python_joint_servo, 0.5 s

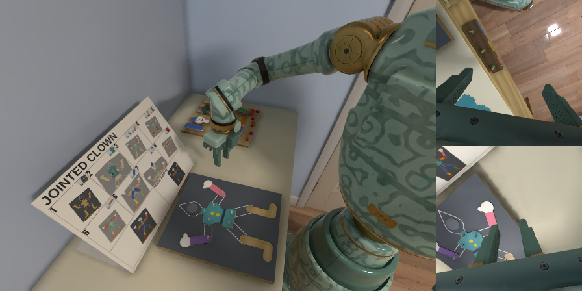R joints 6 60 -6 127 106 -126 -29, 341 -368 115, 1 1 -100, -95 -32 -1, 31. L joints 107 33 -111 115 -114 86 -124, 412 120 178, 0 0 -100, 0 100 0, 110. Torso joints 336. Base. Camera 596 7 603, -39 -61 -69, -85 53 1
right.servo_j([0.107, 1.054, -0.112, 2.208, 1.855, -2.203, -0.505])
right.gripper.move(0.031)
left.servo_j([1.859, 0.569, -1.931, 2.007, -1.992, 1.505, -2.169])
left.gripper.move(0.110)
torso.move(0.336)
base.move(0.000, 0.000, 0.000)

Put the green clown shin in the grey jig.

right.servo_j([-0.544, 0.879, 0.615, 2.293, 1.820, -2.221, -0.928])
left.servo_j([1.857, 0.568, -1.933, 2.006, -1.993, 1.504, -2.169])
